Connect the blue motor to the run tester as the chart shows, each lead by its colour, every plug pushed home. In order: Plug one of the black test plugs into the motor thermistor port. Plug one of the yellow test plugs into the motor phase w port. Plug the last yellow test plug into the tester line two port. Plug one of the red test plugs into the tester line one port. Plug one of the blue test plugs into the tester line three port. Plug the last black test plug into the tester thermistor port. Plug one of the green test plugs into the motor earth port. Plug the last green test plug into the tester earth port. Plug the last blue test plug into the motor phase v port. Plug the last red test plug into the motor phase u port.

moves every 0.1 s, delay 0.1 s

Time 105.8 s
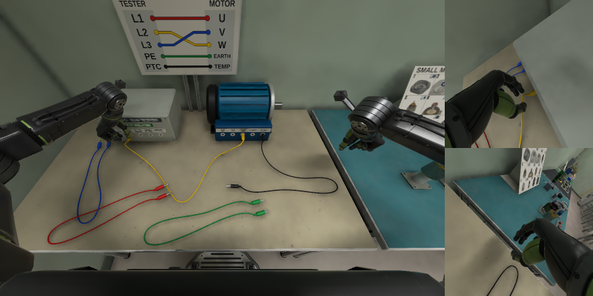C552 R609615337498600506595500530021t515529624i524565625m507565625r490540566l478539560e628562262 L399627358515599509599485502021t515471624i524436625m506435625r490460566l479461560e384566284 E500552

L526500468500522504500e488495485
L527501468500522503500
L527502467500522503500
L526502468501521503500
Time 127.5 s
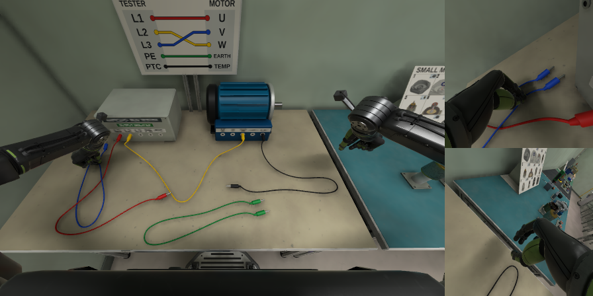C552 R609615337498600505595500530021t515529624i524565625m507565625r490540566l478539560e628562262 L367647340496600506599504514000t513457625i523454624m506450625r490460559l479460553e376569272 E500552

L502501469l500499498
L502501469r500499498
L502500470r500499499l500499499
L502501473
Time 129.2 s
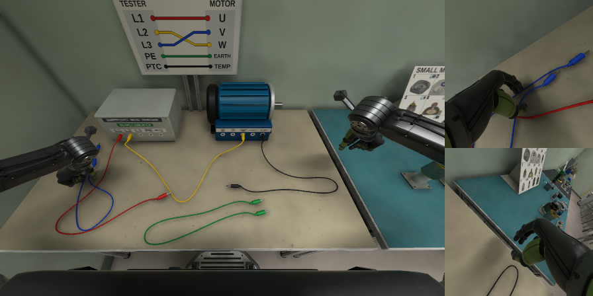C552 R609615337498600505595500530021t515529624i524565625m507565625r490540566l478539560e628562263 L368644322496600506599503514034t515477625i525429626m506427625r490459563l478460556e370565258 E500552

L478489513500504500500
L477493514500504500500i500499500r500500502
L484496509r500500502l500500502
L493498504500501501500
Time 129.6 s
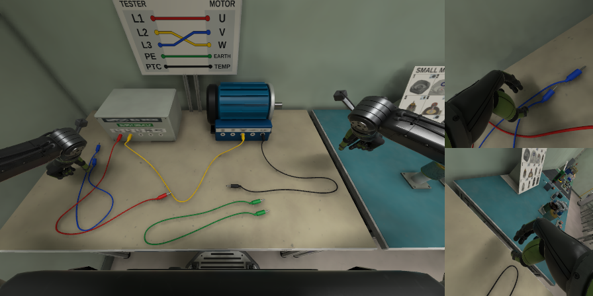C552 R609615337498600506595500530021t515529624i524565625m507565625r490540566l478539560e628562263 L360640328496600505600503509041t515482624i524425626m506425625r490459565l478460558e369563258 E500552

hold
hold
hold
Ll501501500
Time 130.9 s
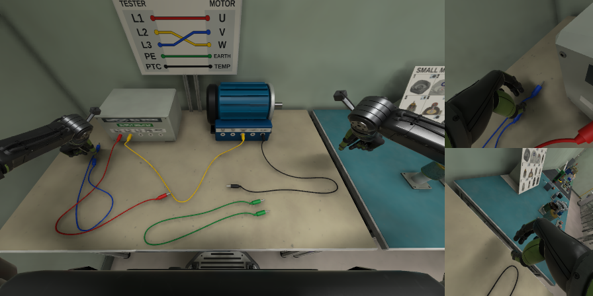C552 R609615337498600505595500530021t515529624i524565625m507565625r490540566l478539560e628562262 L358643351498600506598503483020t515470624i524435625m506436625r490459565l479461559e376567272 E500552

L500508500t500495499i499502500m500502499r500500499l500500499e503501504
L500506499t500502501i500499501m500499501r500500501l500500501
L501503500m500499500
L501502499
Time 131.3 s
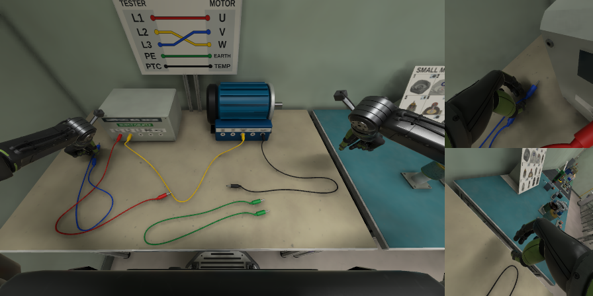C552 R609615337498600505595500530021t515529624i524565625m507565625r490540566l478539560e628562262 L358646353498600507598503481016t515468623i523436625m506437625r490459565l479461559e377568274 E500552

hold
hold
Lt500496500i500506500m500505500
hold
Lt500495500i500506500m500505500
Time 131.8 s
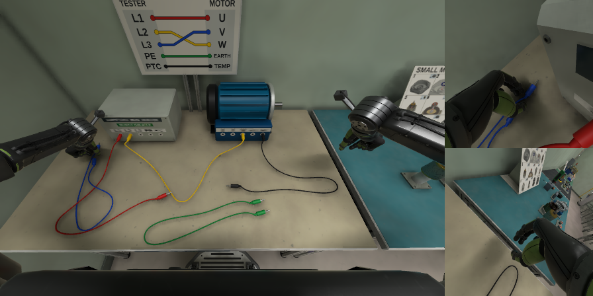C552 R609615337498600506595500530021t515529624i524565625m507565625r490540566l478539560e628562263 L358647353498600507598503481018t515470624i524437626m506436625r490459566l479461560e378569274 E500552

Lt500495500i500506500m500505500
Lt500495500i500506500m500505500
Lt500494500i500507500m500505500
Lt500493499m500505500
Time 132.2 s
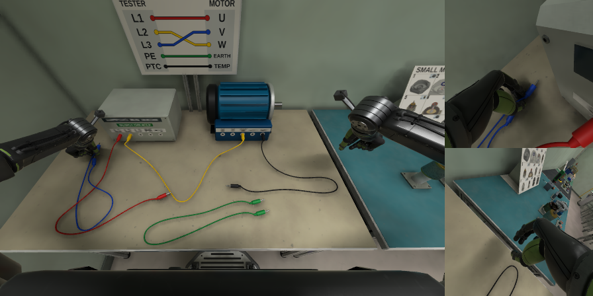C552 R609615337498600506595500530021t515529624i524565625m507565625r490540566l478539560e628562263 L358647353498600507598503481007t515466625i524445626m506443625r490459566l479461560e377569274 E500552

Lt500493499i500507498m500505500
L499501499t500493499i499503499m500505500
Lm500506499
L500502499t500495498i499502499m500502499
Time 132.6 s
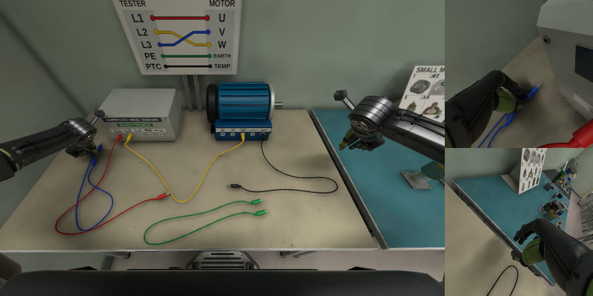C552 R609615337498600506595500530021t515529624i524565625m507565625r490540566l478539560e628562263 L358647353498600507598503481000t515463626i524449626m507448626r490459566l479461560e377569274 E500552

Lt500490497i499506498m499504498r500500499l500500499
L500502499500501500500t501486495i498508497m499505497r500500497l501500497
Lm499506497
L499502498t501486496r500500497
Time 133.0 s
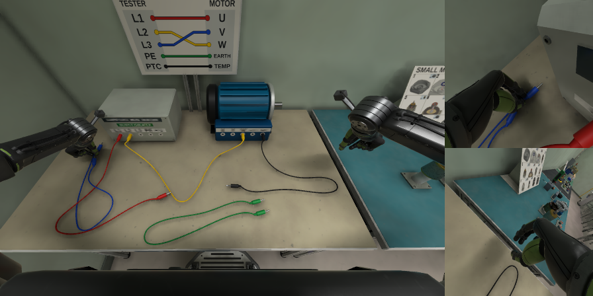C552 R609615337498600506595500530021t515529624i524565625m507565625r490540566l478539560e628562263 L358647353498600507598503480000t515463625i524450626m506449625r490459565l479461558e377569274 E500552

L496501497t501488496i498506498m500505498r500500497l500500498
L489501495500498500500t501487496l500500498
L479501492500494500500r500500497l500500498
L474501490500491500500t501487496r500499498l500499498
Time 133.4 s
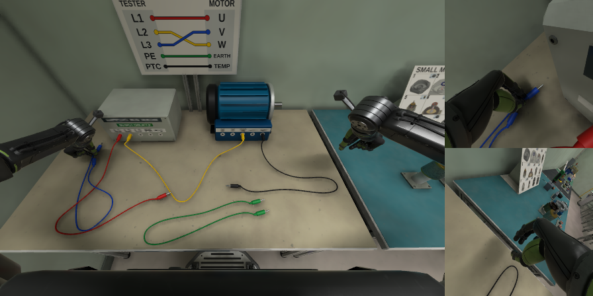C552 R609615337498600505595500530021t515529624i524565625m507565625r490540566l478539560e628562263 L356647353498600507598503481000t515463625i524450626m506450625r490460562l479461556e377569274 E500552

L477501491500490501500t501488496m499503498
L481501493499490501500t501487496
L483501493499489500500
L484501493500488500500t501486496m500504498
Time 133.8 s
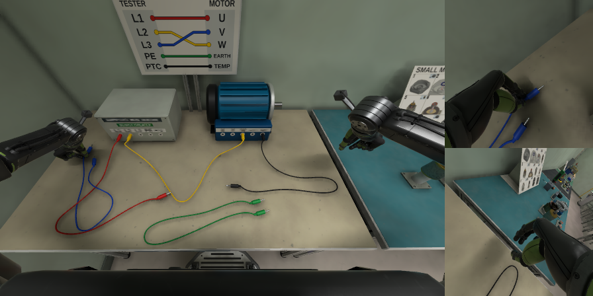C552 R609615337498600506595500530021t515529624i524565625m507565625r490540566l478539560e628562263 L347647350497600506600503495000t515463625i524450626m506450625r490459560l479460554e377569274 E500552

L484501493500486501500t501485496i498506498m500505498r499499499
L486501494500487501500t501484494i498507497m500506497l500499499
L492501496500493500500t501483494r500499498
Lt501481494i498508497m499507497l500499498
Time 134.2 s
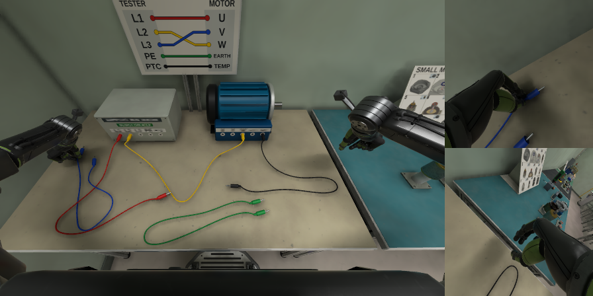C552 R609615337498600506595500530021t515529624i524565625m507565625r490540566l478539560e628562263 L341647348496600506599504514000t515463625i524450626m506450626r490458559l478459554e380571277 E500552

Lt501481493m499507496r500499498
hold
Lt501481493i497509496m499507496l500500499
L500500499t501485495i498505498m499503497r500500501l500500501
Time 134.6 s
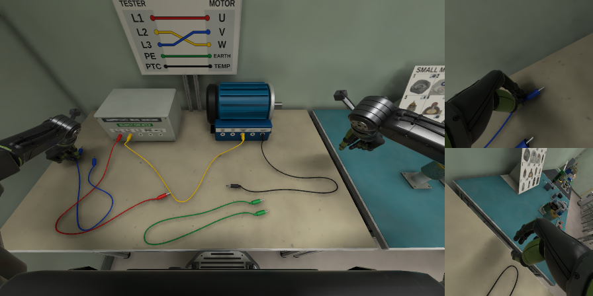C552 R609615337498600506595500530021t515529624i524565625m507565625r490540566l478539560e628562263 L340647347496600506599503515000t515463625i525451625m507450625r490457557l478458552e380571277 E500552

L500498499t500497498i499496500m500494499r500502503l501501504
L500496499t500507499i499487501m500487500r500502507l501502507
L501493499t500510499i500486500m500486500r500501504l500501504
L505488498501499500500t500511500i499485500m500488501r500500502
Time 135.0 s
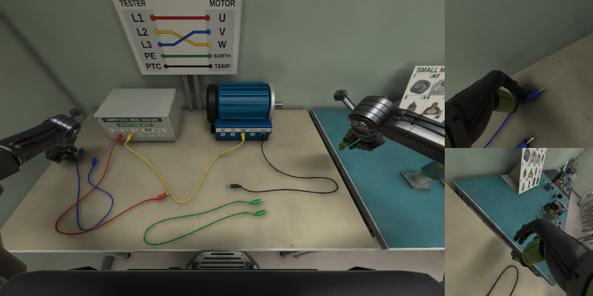C552 R609615337498600505595500530021t515529624i524565625m507565625r490540566l478539560e628562262 L340646347496600506599503515001t515462624i524446626m506445624r490459560l479460555e380571277 E500552

L510482495500496500500t500505500i499494499m500495500r500500502l500500502e496489496
L522481490500492500500m500499500e496488498
L537484485500488500500m500501500
L544490481500485500500i500501500r500500502
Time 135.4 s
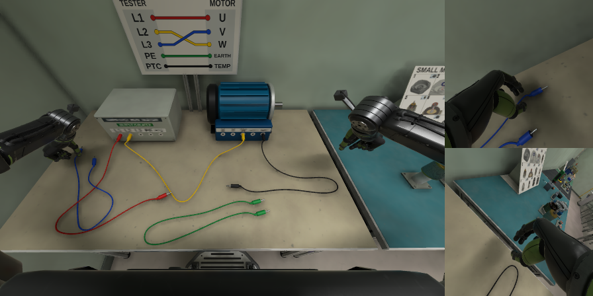C552 R610615337498600505595500530021t515529624i524565625m507565625r490540566l478539560e628562262 L345641345495600506598503521022t515472624i523434625m506434625r490459564l478460559e378567275 E500552

L545496481499484500500l501501501
L533499486499488500500r500501501
L520500491499493499500
L509500495
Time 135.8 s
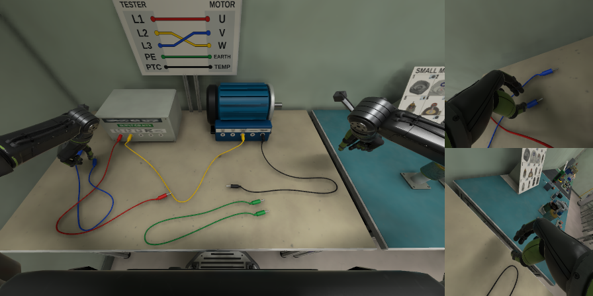C552 R609616337498600505595500530021t515529624i524565625m507565625r490540566l478539560e628562263 L362639338493600505591504541021t515471624i523435625m506435625r490459566l479461560e377567275 E500552

L503499498
hold
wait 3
L501499500
hold
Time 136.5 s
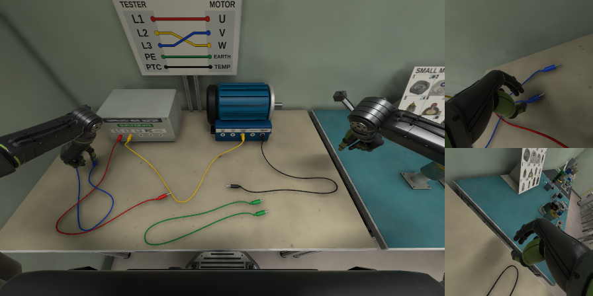C552 R609616337498600506595500530021t515529624i524565625m507565625r490540566l478539560e628562262 L365639337494600504590504543021t515471624i523435625m506435625r490460566l479461560e378567275 E500552

hold
hold
L496507504500504500500
L494515509500509500500
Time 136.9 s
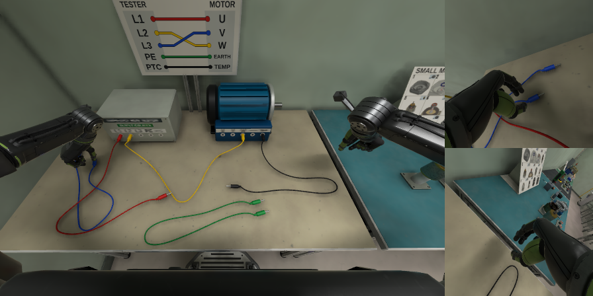C552 R609616337498600506595500530021t515529624i524565625m507565625r490540566l478539560e628562263 L365639338494600504590503543021t515471624i523435625m506435625r490460566l479461560e378567275 E500552

L496516507500507500500
L499514502
L500510499
L500506498
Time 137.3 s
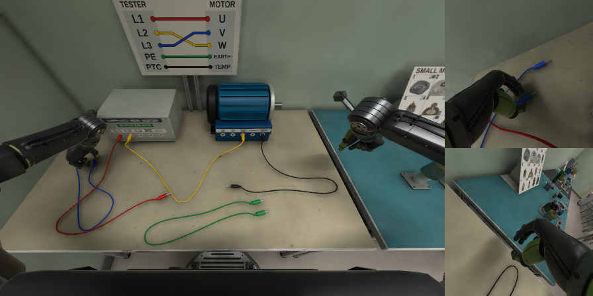C552 R609616337498600505595500530021t515529624i524565625m507565625r490540566l478539560e628562262 L363646340495600504593503535021t515471624i523435625m506435625r490460566l479461560e380570277 E500552

L500504499
L500502499
L500501499
hold
hold
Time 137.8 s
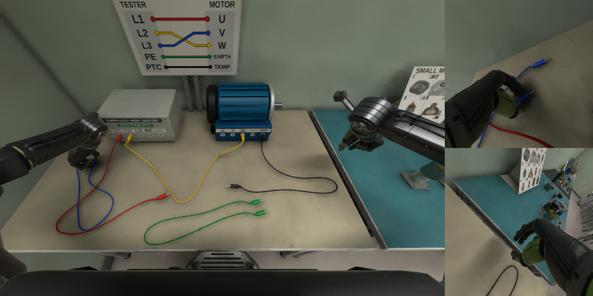C552 R609616337498600506595500530021t515529624i524565625m507565625r490540566l478539560e628562263 L363648341495600504593503535021t515471624i523435625m506435625r490460566l479461560e380571277 E500552

Lt500496500i500504500m500505500
L500502499
L500501498i500504500
L499501498t500496500i500504500m500505500
Lt500496500i500504500m500505500
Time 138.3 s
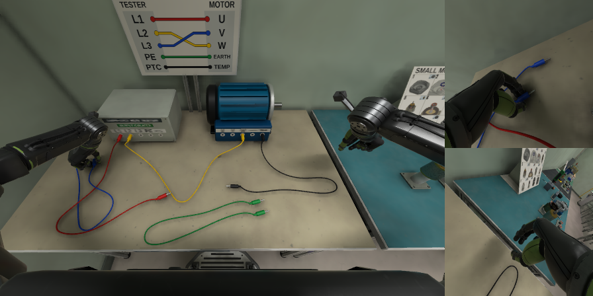C552 R609616337498600506595500530021t515529624i524565625m507565625r490540566l478539560e628562263 L363648341495600505594503535015t515469624i523439625m506440625r490460566l479461560e380571277 E500552

Lt500495500i500504500m500505500
Lt500496500i500505500
Lt500495499i500501500m500501499
Lt501489497i499503499m500504498r500500499l500499498
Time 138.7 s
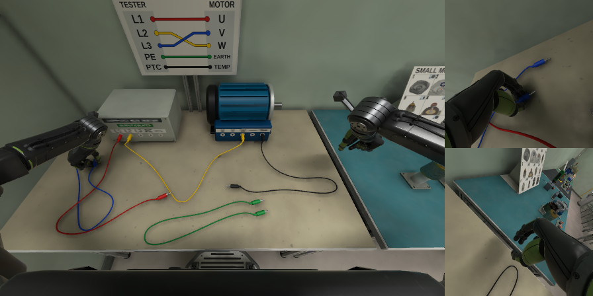C552 R609616337498600506595500530021t515529624i524565625m507565625r490540566l478539560e628562263 L363647341495600505593503535011t515469625i524443626m506443626r490460566l479461560e380571277 E500552

Lt502482494i499506497m499507496r500500497l500500497
Lt502480493i499507497m499508496l501500497
Li499508497m499509496r500500497l501500497
L499500498t502480493i498509497m500510496r500500497
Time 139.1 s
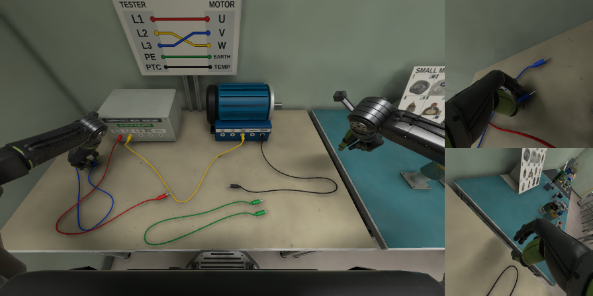C552 R609616337498600505595500530021t515529624i524565625m507565625r490540566l478539560e628562263 L363648341495600504593503535008t515467624i524443625m506444625r490460563l479461557e380571277 E500552

L499495498t502480493i498510497l500500498
L499489498i498510496r500500497l500500498
L499478499t501485495i498507497m499508496l500500498e496488498
L502468499501501500500r500499497l500499498
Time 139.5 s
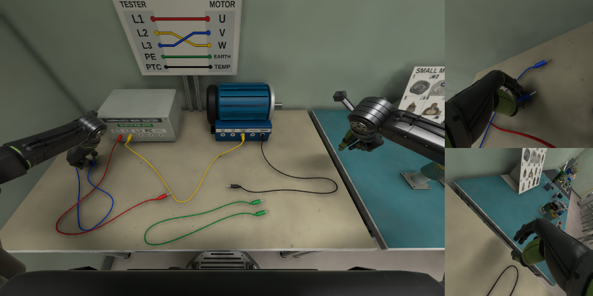C552 R609616337498600505595500530021t515529624i524565625m507565625r490540566l478539560e628562262 L363646340495600504593503535008t515466624i524444625m507444626r490460560l479461555e379570276 E500552

L514464501504504499500l500499498
L528464503507508498500
L539472505509509497500t501483495m499509496r500499498l500499498
L544480507510510496500t501481494i499508497
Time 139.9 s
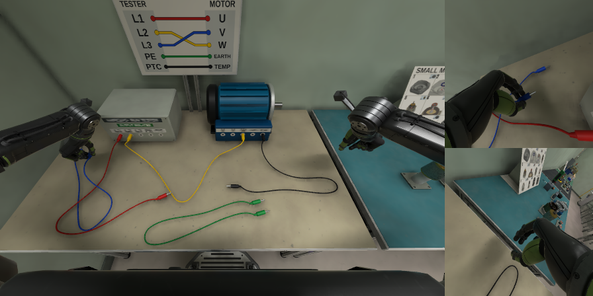C552 R609616337498600506595500530021t515529624i524565625m507565625r490540566l478539560e628562262 L369631341497599510596500530008t515467624i523443625m506444625r490459558l479460552e376564272 E500552

L547490508509510496500t502479493i499509497m499510495r499499499l500499499
L548498508509509495500t502482494i499508497r499498499e504501507
L548507508509509495500t502484495m500508497l500499500e506503510
L545513507509509495500i498508498
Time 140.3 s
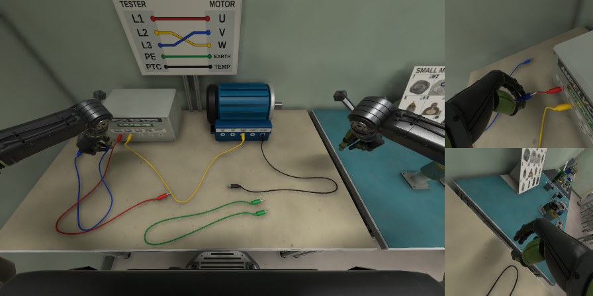C552 R609616337498600505595500530021t515529624i524565625m507565625r490540566l478539560e628562263 L389627346505597524598491515006t515465624i524443625m506444625r490458556l478459551e376563272 E500552

L536517505507508495500t501485495i499507498
L524517503505506495500
L514513502503503497500i499508497
L506507500502501499500i498508497
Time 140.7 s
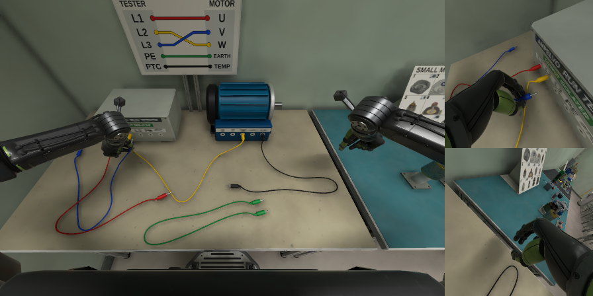C552 R609615337498600505595500530021t515529624i524565625m507565625r490540566l478539560e628562262 L405633349515593533599483502006t515465624i524444626m506444626r490457556l478458551e378567275 E500552

L501502499m499509496
hold
hold
hold
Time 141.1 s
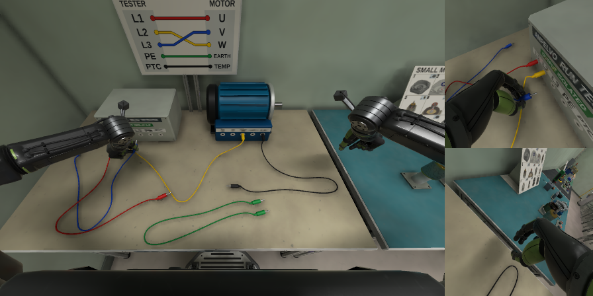C552 R609615337498600506595500530021t515529624i524565625m507565625r490540566l478539560e628562262 L407635349516593534598483501006t515465624i524444626m506444626r490457556l478458551e378568276 E500552

hold
hold
L499500507493499500500
L498501516485498499500
L499501521482498499500t502483495
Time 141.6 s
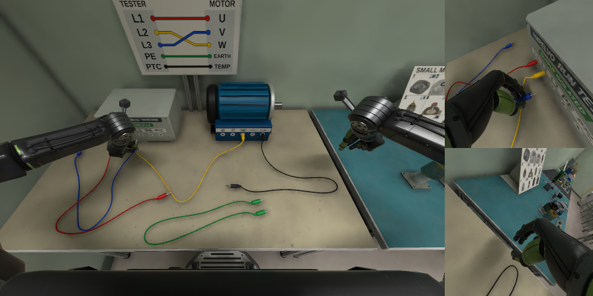C552 R609615337498600506595500530021t515529624i524565625m507565625r490540566l478539560e628562263 L407636353516596525598482505006t515465624i524444626m506445626r490457556l478458551e382568281 E500552

L499501520483498499500t502484495
L499499516488499499500
L499499511494499499500
L499499507498499500500e510497510
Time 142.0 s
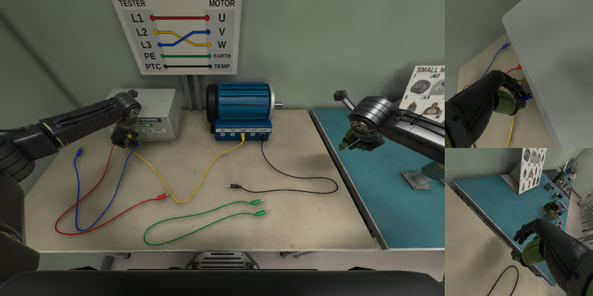C552 R609616337498600505595500530021t515529624i524565625m507565625r490540566l478539560e628562262 L406636358517598507598482510006t515465625i524444626m506445626r490457556l478458551e389568289 E500552

L499499505
L499498503
L500499503
L500499503
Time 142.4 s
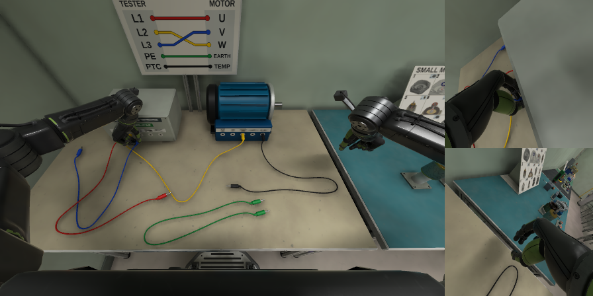C552 R609615337498600506595500530021t515529624i524565625m507565625r490540566l478539560e628562262 L406636361517598506598482511006t515465625i524444626m506445626r490457556l478458551e392567292 E500552

L500499502
Lt502482494i498509497m500510495
Lt502480493i498510497m500511495
Lt503478492i498511496m500512494
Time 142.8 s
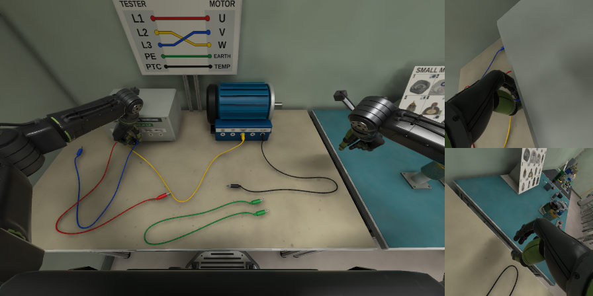C552 R609615337498600506595500530021t515529624i524565625m507565625r490540566l478539560e628562263 L406636362517598506598483511006t514465625i524444626m506444626r490457556l478458551e393568293 E500552

hold
hold
L501498499
L501498496
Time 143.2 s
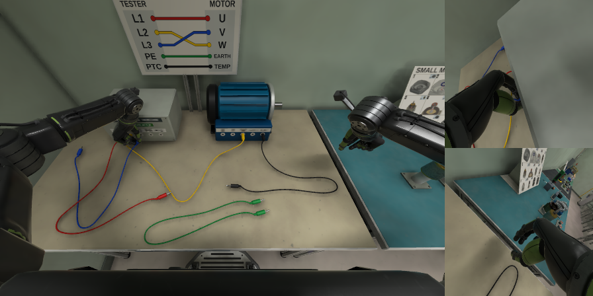C552 R609615337498600506595500530021t515529624i524565625m507565625r490540566l478539560e628562263 L406636362517598506598483511006t515465625i525444626m508444626r490457556l478458551e393568293 E500552

L500498497
L499497499t502480493i497509496m498511495
L499497500t501483495i497508497m498509496
L500498501
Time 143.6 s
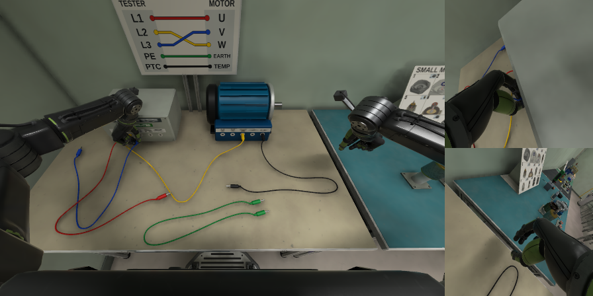C552 R609615337498600505595500530021t515529624i524565625m507565625r490540566l478539560e628562262 L406636361517598506598483511006t515465625i524445625m508445626r490457556l478458551e392567292 E500552

L500499502
L500499503t502483494
Lt503481493i499509497m499511495
Lt503479492i498510496m498512494
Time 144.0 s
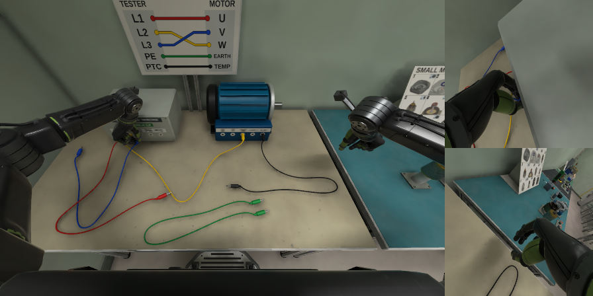C552 R609615337498600506595500530021t515529624i524565625m507565625r490540566l478539560e628562263 L406636362517598506598483511006t514465625i523445625m507444626r490457556l478458551e393568293 E500552

Lt503477492i498511496m498513494
hold
hold
L500498498t504483494i498508497m500510495
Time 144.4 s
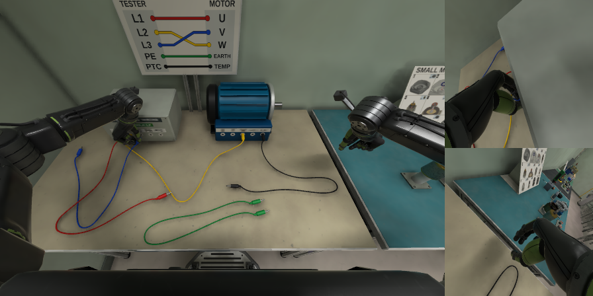C552 R609615337498600505595500530021t515529624i524565625m507565625r490540566l478539560e628562263 L406636362517598506598483511005t513465625i524445626m505444627r490457556l478458551e393568293 E500552

L500499496t503489496i499505498m501508496r500500502l501501501
L499500496t502490497m501507497r500501503l501501503
L498501497r500501504
L498500499l500501502
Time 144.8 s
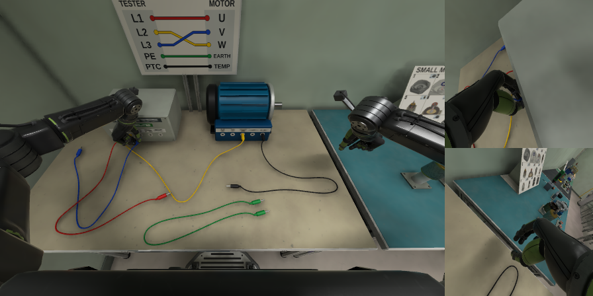C552 R609615337498600505595500530021t515529624i524565625m507565625r490540566l478539560e628562262 L406636361517598507598482511006t514466625i524445625m507445627r490458558l479459553e392568292 E500552

L499499501i499504499
L500499502
L500499502
Lt502487496i499505498
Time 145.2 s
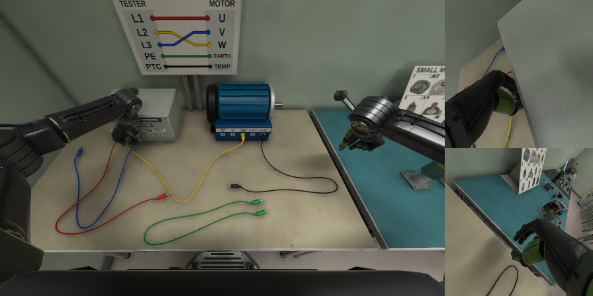C552 R609615337498600506595500530021t515529624i524565625m507565625r490540566l478539560e628562262 L405636362517598506598483511006t514466625i524446626m507445627r490458560l478460554e392568292 E500552

Lt502486496m499508496l501500500
Lt503485496i498506498m499509496
Lt503484495r500500499
Lt503483494i498507497m499510495l500500499
L500499498t503482494i498508497
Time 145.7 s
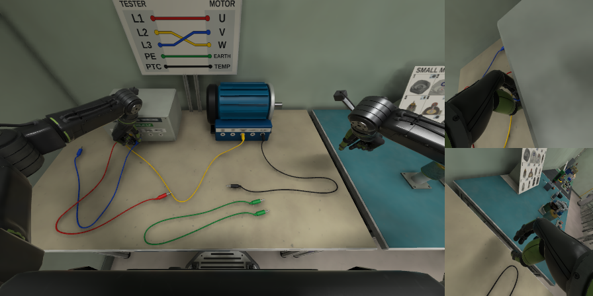C552 R609615337498600506595500530021t515529624i524565625m507565625r490540566l478539560e628562263 L405636362517598506598483511005t513466625i524446626m507444627r490458560l479460554e392568293 E500552

L500499496
L500500496t502488497i499505499m499507497
L501501498t502490497i499504498l501500501
L501501500m500507497r500500501
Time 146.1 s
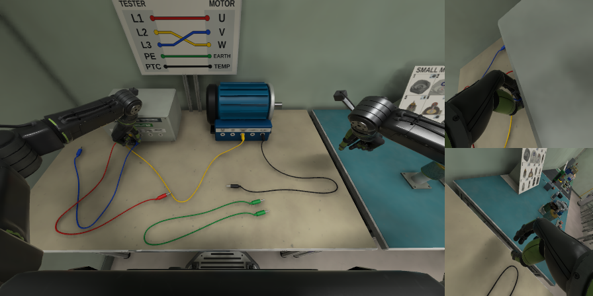C552 R609615337498600505595500530021t515529624i524565625m507565625r490540566l478539560e628562262 L406636361517598506598482511005t514465625i524445626m506445627r490458559l478460553e392568291 E500552

L500500501i499505498
L500499502t501489497
L500498502
hold
